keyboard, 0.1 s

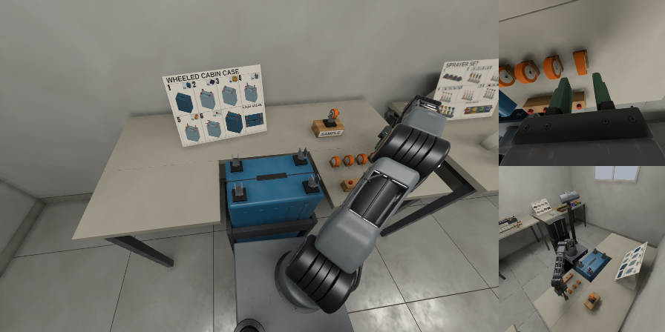R 549 524 497, -1 100 0, 99 1 12, 36. Base. Head -5 52. Camera 610, 0 79 62, 100 0 0

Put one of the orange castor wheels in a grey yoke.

> f1
